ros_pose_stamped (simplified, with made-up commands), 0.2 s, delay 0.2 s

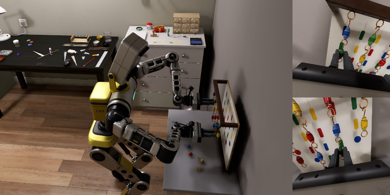R 571 -91 172, 100 0 0, 0 -100 0, 14. L 571 117 234, 100 0 0, 0 -100 0, 14. Base. Camera 333 -1134 1205, -10 79 -61, 99 11 -3
right_pose: {position: {x: 0.5708, y: -0.0911, z: 0.1716}, orientation: {x: 0.708, y: -0.001, z: 0.706, w: 0.002}}
right_gripper: {position: 0.0142}
left_pose: {position: {x: 0.5709, y: 0.1166, z: 0.2340}, orientation: {x: 0.706, y: -0.001, z: 0.708, w: 0.001}}
left_gripper: {position: 0.0142}
base: {forward: 0.0000, left: 0.0000, turn_left: 0.000}

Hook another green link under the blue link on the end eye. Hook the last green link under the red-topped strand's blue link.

right_pose: {position: {x: 0.5712, y: -0.0912, z: 0.1697}, orientation: {x: 0.705, y: 0.000, z: 0.709, w: 0.003}}
right_gripper: {position: 0.0302}
left_pose: {position: {x: 0.5708, y: 0.1166, z: 0.2317}, orientation: {x: 0.707, y: -0.001, z: 0.708, w: 0.001}}
left_gripper: {position: 0.0302}
base: {forward: -0.0002, left: 0.0000, turn_left: 0.000}
